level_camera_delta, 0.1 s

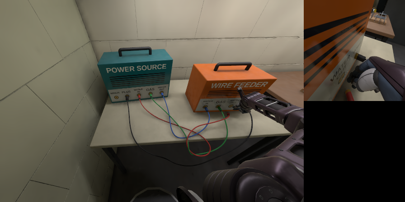R 543 493 456, -19 88 44, 98 16 10, 0, tips 14 46 100, 20 41 104, 4 36 100, -8 34 52, -17 33 47. Base. Head -24 43. Camera 1362, 0 68 73, 100 0 0

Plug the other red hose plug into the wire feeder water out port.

R499499494504509500522t499474504i501517501m501523505r500500501l500500503 B500500500 E500501
